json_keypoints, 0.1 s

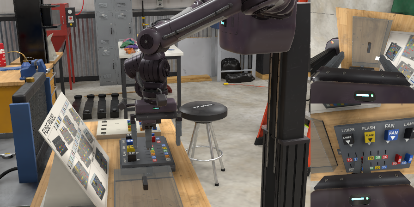R 447 49 56, -1 -1 -100, -12 -99 1, 4. L 476 316 163, 0 0 -100, 99 -12 0, 110. Base. Camera 697 1354 565, -20 -94 -26, -98 22 -3
{"right": {"points": [448.2, 50.2, 176.4, 448.9, 61.4, 56.3, 446.0, 37.4, 56.5]}, "left": {"points": [475.8, 315.6, 282.9, 540.1, 308.3, 162.8, 411.0, 323.3, 163.0]}, "base": [0.0, 0.0, 0.000]}

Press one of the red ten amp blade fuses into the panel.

{"right": {"points": [456.1, 87.2, 169.2, 457.1, 96.9, 49.2, 454.8, 77.0, 49.3]}, "left": {"points": [475.7, 315.6, 282.9, 540.1, 308.3, 162.8, 410.9, 323.3, 163.0]}, "base": [0.1, 0.1, 0.000]}
